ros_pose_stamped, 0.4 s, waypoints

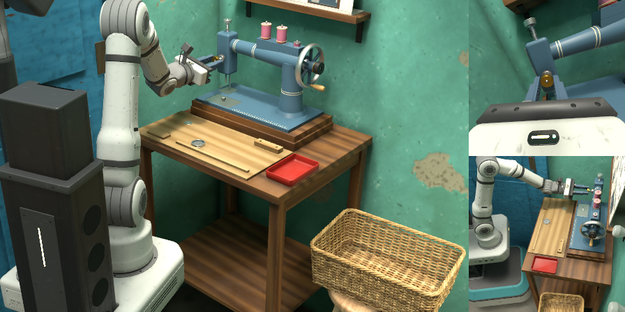R 678 39 170, 96 -29 0, -28 -93 -23, 25. Base. Camera -974 -716 793, 82 34 -46, 39 -92 1
pose: {position: {x: 0.6782, y: 0.0391, z: 0.1696}, orientation: {x: 0.682, y: -0.183, z: 0.708, w: 0.022}}
gripper: {position: 0.0254}
base: {forward: 0.0000, left: 0.0000, turn_left: 0.000}

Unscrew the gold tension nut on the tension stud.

pose: {position: {x: 0.6774, y: 0.0394, z: 0.1704}, orientation: {x: 0.708, y: -0.008, z: 0.678, w: 0.198}}
gripper: {position: 0.0003}
base: {forward: 0.0001, left: 0.0000, turn_left: 0.000}
